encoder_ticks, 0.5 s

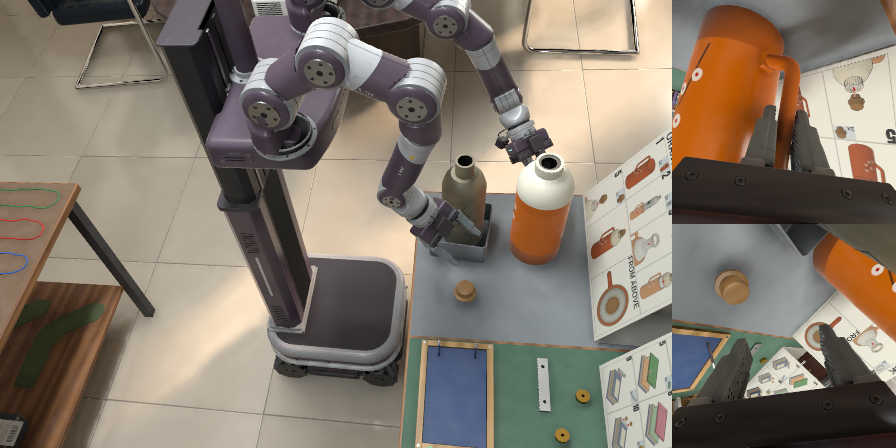R joints 6 50 52 97 -1 -58 36, 418 -225 177, 63 -5 -77, 53 76 38, 72. L joints -5 91 15 50 -69 -39 29, 608 8 130, 46 -64 -62, 81 59 -1, 20. Torso joints 918. Base. Camera 423 -1042 1344, -20 58 -79, 98 16 -13
2122,2613,2640,3153,2032,1384,2462,72,1991,3082,2215,2622,1259,1601,2379,20,918,0,0,2048

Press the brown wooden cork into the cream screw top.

2166,2897,2656,2894,2040,1254,2058,69,1991,3085,2214,2620,1259,1600,2380,7,919,0,0,2048
